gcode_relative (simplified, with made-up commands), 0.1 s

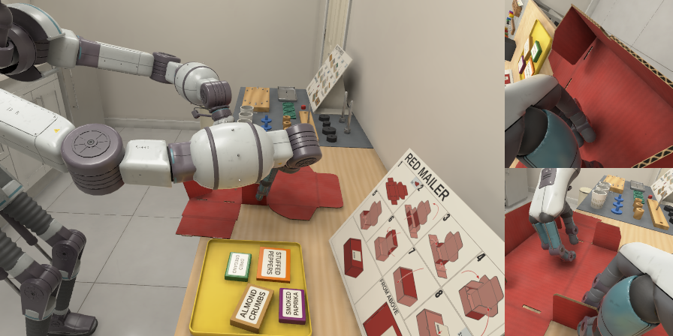R 847 -118 908, -34 1 -94, 4 100 0, 0, tips 21 46 154, 30 67 155, 6 66 155. L 761 47 888, 44 12 -89, 5 99 16, 29, tips 22 -32 154, 28 -80 153, 6 -84 155. Base. Camera 848 -1011 1460, -3 88 -47, 100 4 3

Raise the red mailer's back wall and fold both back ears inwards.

T1 M100 (thumb) 0.8 8.9 -4.1
T1 M100 (index) 0.0 -5.9 -2.2
T1 M100 (middle) 1.0 -2.3 -1.3
T2 G91 G1 X0.0 Y0.0 Z0.0 A0.0 B0.0 C0.0 S31.0
T2 M100 (index) 0.8 -1.2 0.6
